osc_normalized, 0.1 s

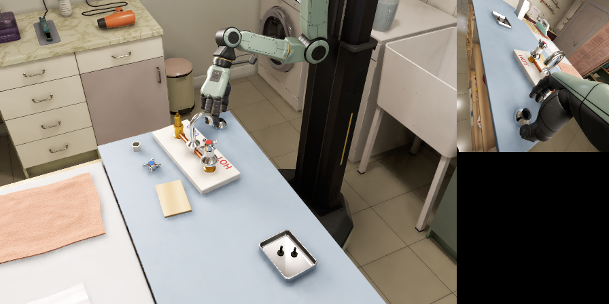R 439 54 51, 1 0 -100, 78 62 1, 69, tips 19 13 148, 31 100 150, 9 100 150, -14 48 80. Base. Camera 1003 1190 957, -36 -67 -65, -88 47 0

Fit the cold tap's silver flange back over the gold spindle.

[-0.012, -0.002, -0.051, -0.005, 0.017, 0.004, -0.10, 0.000, 0.032, 0.006, 0.001, -0.019, 0.003, 0.000, -0.026, 0.000, 0.000, 0.000, 0.000, 0.000, 0.000, 0.000]
